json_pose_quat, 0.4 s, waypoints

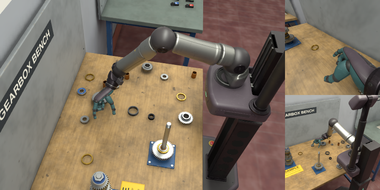R 619 148 86, -25 51 -82, 90 44 0, 54, tips 15 0 124, 15 94 125, 6 44 74, -10 40 66, -21 39 60. Base. Camera 389 967 1236, 4 -65 -76, -99 -14 6
{"arm": {"position": [0.619, 0.148, 0.086], "rotation": [0.252, -0.506, -0.810, -0.157], "gripper": 0.054, "thumb": [0.015, 0.000, 0.124], "index": [0.015, 0.094, 0.125], "middle": [0.006, 0.044, 0.074], "ring": [-0.010, 0.040, 0.066], "little": [-0.021, 0.039, 0.060]}, "base": [0.000, 0.000, 0.000]}

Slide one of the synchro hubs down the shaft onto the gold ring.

{"arm": {"position": [0.732, 0.113, 0.061], "rotation": [0.240, -0.580, -0.757, -0.181], "gripper": 0.055, "index": [0.015, 0.094, 0.126]}}
